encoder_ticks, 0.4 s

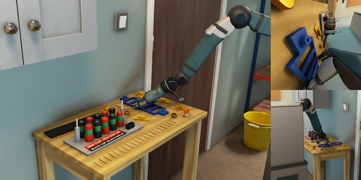R joints 56 64 84 -24 -59, 445 -601 12, -15 -69 -71, 98 -22 0, 65, tips 15 -9 124, 15 99 125, 6 43 74. Torso joints 657. Base. Camera 1540 309 628, -70 -62 -35, -67 74 2
2681,2780,3006,1773,1379,65,15,-9,124,15,99,125,6,43,74,657,0,0,2048

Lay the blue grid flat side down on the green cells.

2681,2780,3006,1774,1379,46,15,7,127,15,82,127,6,43,71,657,0,0,2048
